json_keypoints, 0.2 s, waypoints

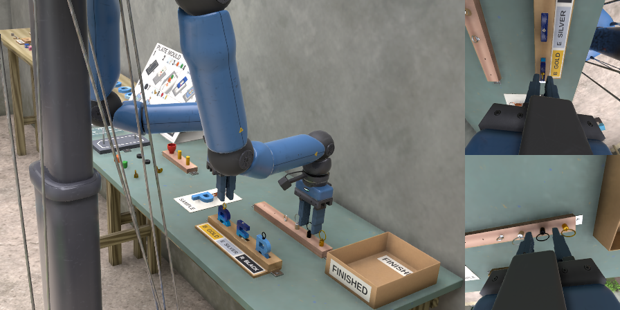R 479 -136 57, 0 0 -100, -2 -100 0, 40. L 323 32 108, 0 0 -100, -99 17 0, 14. Base. Camera -550 -1223 860, 53 75 -38, 83 -56 5
{"right": {"points": [479.8, -136.7, 176.9, 479.9, -106.4, 56.9, 479.0, -166.6, 56.8]}, "left": {"points": [323.3, 31.8, 228.4, 306.5, 34.9, 108.4, 340.2, 29.0, 108.4]}, "base": [0.0, 0.0, 0.000]}

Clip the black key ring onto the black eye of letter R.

{"right": {"points": [479.7, -136.2, 177.0, 479.5, -126.5, 56.9, 479.0, -146.7, 57.0]}, "left": {"points": [323.6, 32.2, 228.0, 306.5, 34.9, 108.0, 340.2, 29.0, 108.0]}, "base": [0.2, 0.3, 0.000]}
